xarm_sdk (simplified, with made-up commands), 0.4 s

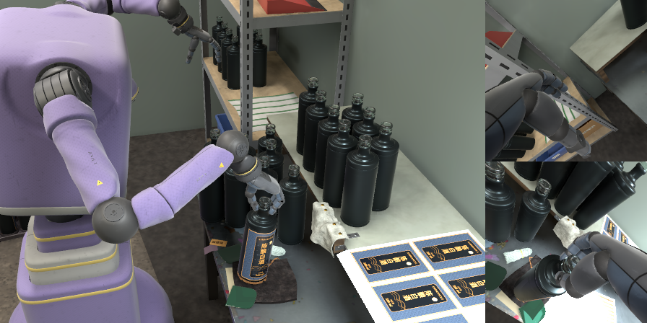R 495 -410 233, -16 1 -99, 99 0 -16, 21, tips 20 31 102, 26 67 107, 7 67 107. L 490 303 333, 0 1 -100, -100 0 0, 83, tips 17 11 104, 26 -92 107, 7 -92 107. Camera 207 -1430 1029, 20 82 -53, 97 -24 0
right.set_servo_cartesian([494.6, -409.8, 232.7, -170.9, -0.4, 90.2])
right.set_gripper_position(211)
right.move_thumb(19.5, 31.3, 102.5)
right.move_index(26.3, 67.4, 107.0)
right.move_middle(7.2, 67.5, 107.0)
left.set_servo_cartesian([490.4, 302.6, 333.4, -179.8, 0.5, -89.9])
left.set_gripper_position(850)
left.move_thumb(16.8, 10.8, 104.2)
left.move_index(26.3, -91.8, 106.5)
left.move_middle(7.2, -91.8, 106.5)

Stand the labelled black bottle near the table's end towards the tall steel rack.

right.set_servo_cartesian([494.4, -404.5, 298.1, -173.0, -0.4, 90.1])
right.set_gripper_position(61)
right.move_thumb(20.5, 56.4, 88.4)
right.move_index(26.3, 45.9, 100.1)
right.move_middle(7.2, 57.2, 105.2)
left.set_servo_cartesian([490.0, 303.1, 333.7, -179.7, 0.4, -90.0])
